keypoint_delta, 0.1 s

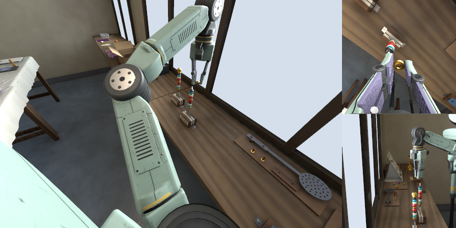R 121 268 518, 1 100 -1, 94 -1 -34, 20. Base. Camera 1337, 0 68 73, 100 0 0

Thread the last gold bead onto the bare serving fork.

R487501516506500497488501504
